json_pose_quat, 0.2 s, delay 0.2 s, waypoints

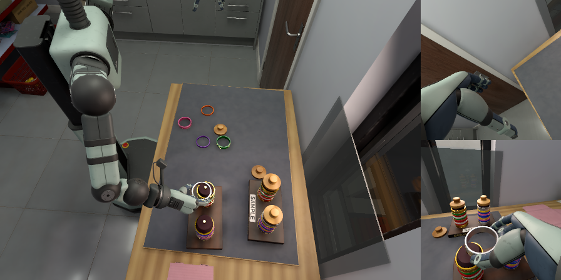R 373 -579 178, 57 46 -68, 63 -77 0, 36, tips 13 6 105, 13 71 105, 5 37 53, -9 36 47. L 499 8 432, 0 0 -100, -100 0 0, 81, tips 13 10 103, 18 -89 104, 3 -89 105, -11 -90 102. Base. Camera 351 -865 893, 10 55 -83, 99 -17 1
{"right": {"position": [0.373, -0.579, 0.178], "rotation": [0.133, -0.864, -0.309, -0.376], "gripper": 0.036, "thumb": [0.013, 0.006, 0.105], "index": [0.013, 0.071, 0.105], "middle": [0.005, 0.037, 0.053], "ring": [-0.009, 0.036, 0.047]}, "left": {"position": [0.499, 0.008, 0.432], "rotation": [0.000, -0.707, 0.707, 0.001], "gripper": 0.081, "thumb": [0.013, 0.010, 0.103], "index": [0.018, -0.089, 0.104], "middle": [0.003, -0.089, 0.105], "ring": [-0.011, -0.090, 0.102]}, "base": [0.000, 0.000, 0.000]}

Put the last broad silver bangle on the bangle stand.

{"right": {"position": [0.369, -0.632, 0.177], "rotation": [0.102, -0.883, -0.250, -0.383], "gripper": 0.021, "thumb": [0.013, 0.017, 0.104], "index": [0.013, 0.060, 0.104], "middle": [0.005, 0.036, 0.054], "ring": [-0.008, 0.035, 0.048]}, "base": [0.000, 0.000, 0.001]}
